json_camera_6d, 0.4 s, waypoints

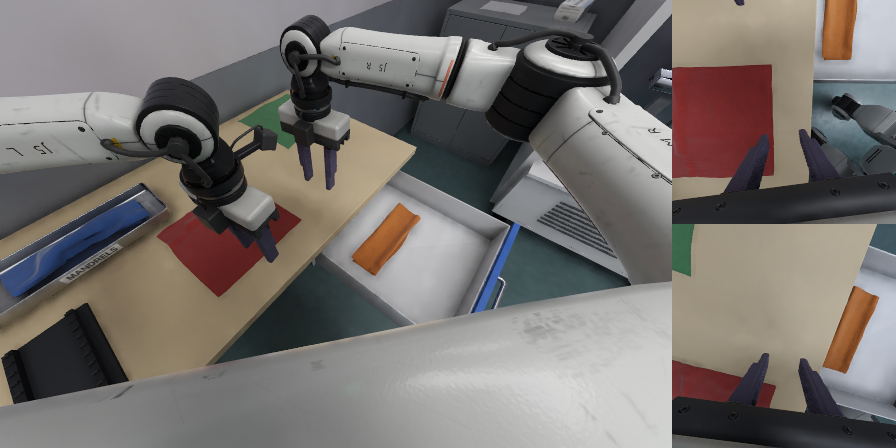R -40 -108 536, 1 56 83, 86 41 -29, 50. L -148 45 432, 0 56 83, 86 42 -28, 50. Base. Head -10 56. Camera 1310, 0 -56 -83
{"right": {"position": [-0.040, -0.108, 0.536], "rotation": [0.504, -0.716, 0.483, 0.863, 0.414, -0.288], "gripper": 0.050}, "left": {"position": [-0.148, 0.045, 0.432], "rotation": [0.505, -0.719, 0.478, 0.863, 0.418, -0.283], "gripper": 0.050}, "base": [0.000, 0.000, 0.000], "head": [-0.176, 0.976]}

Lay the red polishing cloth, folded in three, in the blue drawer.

{"right": {"position": [-0.154, -0.067, 0.540], "rotation": [0.611, -0.657, 0.442, 0.792, 0.502, -0.348], "gripper": 0.050}, "left": {"position": [-0.286, 0.074, 0.446], "rotation": [0.608, -0.659, 0.443, 0.794, 0.503, -0.341], "gripper": 0.050}, "base": [0.000, 0.000, 0.000], "head": [-0.176, 0.974]}
